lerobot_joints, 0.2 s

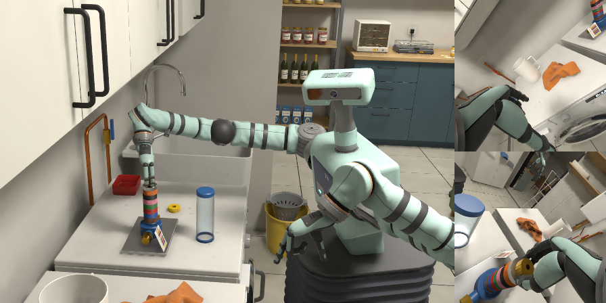R joints 96 37 -45 42 140 -113 -24, 638 -122 198, 0 -1 -100, 0 100 -1, 25, tips 13 19 105, 21 57 106, 5 56 105. L joints -42 85 87 121 131 -102 52, 337 450 267, 0 0 -100, -100 0 0, 61, tips 13 10 103, 13 -89 104, 5 -37 63. Torso joints 196. Base. Camera 641 1286 832, -16 -92 -36, -99 16 2
{"right_j1.pos": 96.1, "right_j2.pos": 37.0, "right_j3.pos": -44.6, "right_j4.pos": 42.2, "right_j5.pos": 140.5, "right_j6.pos": -113.5, "right_j7.pos": -23.9, "right_grip.pos": 31, "right_thumb_x.pos": 12.9, "right_thumb_y.pos": 19.2, "right_thumb_z.pos": 104.5, "right_index_x.pos": 21.1, "right_index_y.pos": 56.9, "right_index_z.pos": 105.6, "right_middle_x.pos": 5.4, "right_middle_y.pos": 55.8, "right_middle_z.pos": 105.4, "left_j1.pos": -42.1, "left_j2.pos": 85.3, "left_j3.pos": 86.7, "left_j4.pos": 120.9, "left_j5.pos": 131.0, "left_j6.pos": -101.7, "left_j7.pos": 52.4, "left_grip.pos": 75, "left_thumb_x.pos": 12.8, "left_thumb_y.pos": 10.5, "left_thumb_z.pos": 103.3, "left_index_x.pos": 13.0, "left_index_y.pos": -88.9, "left_index_z.pos": 103.9, "left_middle_x.pos": 5.5, "left_middle_y.pos": -36.9, "left_middle_z.pos": 62.6, "t1.pos": 195.9, "forward.pos": 0.0, "left.pos": 0.0, "turn_left.pos": 0.0}

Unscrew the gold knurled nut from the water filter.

{"right_j1.pos": 91.6, "right_j2.pos": 45.5, "right_j3.pos": -47.5, "right_j4.pos": 62.4, "right_j5.pos": 126.8, "right_j6.pos": -94.7, "right_j7.pos": -3.2, "right_grip.pos": 35, "right_thumb_x.pos": 12.9, "right_thumb_y.pos": 17.1, "right_thumb_z.pos": 104.5, "right_index_x.pos": 21.1, "right_index_y.pos": 59.9, "right_index_z.pos": 105.6, "right_middle_x.pos": 5.4, "right_middle_y.pos": 58.7, "right_middle_z.pos": 105.4, "left_j1.pos": -42.0, "left_j2.pos": 85.2, "left_j3.pos": 86.7, "left_j4.pos": 120.9, "left_j5.pos": 131.0, "left_j6.pos": -101.7, "left_j7.pos": 52.3, "left_grip.pos": 75, "left_thumb_x.pos": 12.7, "left_thumb_y.pos": 10.3, "left_thumb_z.pos": 103.3, "left_index_x.pos": 13.2, "left_index_y.pos": -89.1, "left_index_z.pos": 104.1, "left_middle_x.pos": 5.5, "left_middle_y.pos": -36.8, "left_middle_z.pos": 62.5, "t1.pos": 195.8, "forward.pos": 0.0, "left.pos": 0.0, "turn_left.pos": 0.0}
